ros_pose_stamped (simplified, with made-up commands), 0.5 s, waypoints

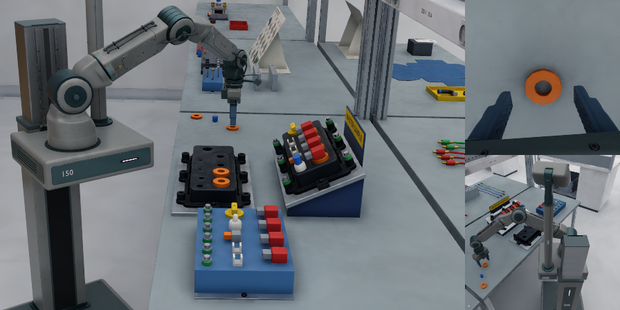R -1 644 41, 0 0 -100, 83 -56 0, 68. Base. Camera 1840 -726 780, -75 56 -36, 59 81 3
pose: {position: {x: -0.0009, y: 0.6436, z: 0.0410}, orientation: {x: 0.885, y: 0.466, z: 0.001, w: 0.002}}
gripper: {position: 0.0678}
base: {forward: 0.0000, left: 0.0000, turn_left: 0.000}

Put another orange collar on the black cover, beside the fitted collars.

pose: {position: {x: 0.0005, y: 0.6424, z: 0.0139}, orientation: {x: 0.887, y: 0.462, z: -0.003, w: 0.004}}
base: {forward: -0.0004, left: 0.0000, turn_left: 0.000}
